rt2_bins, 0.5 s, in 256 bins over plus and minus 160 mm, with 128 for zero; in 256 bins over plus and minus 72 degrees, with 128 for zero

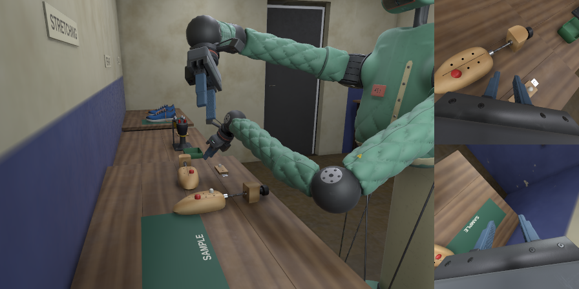R 867 170 369, 17 60 -78, 51 62 59, 50. L 702 -368 87, 37 -52 -77, -81 -58 0, 29. Base. Camera 1052 787 460, -31 -91 -26, -95 32 -1

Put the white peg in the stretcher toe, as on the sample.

0 128 128 128 128 128 128 139 80 94 109 128 128 110 187 128 128 128
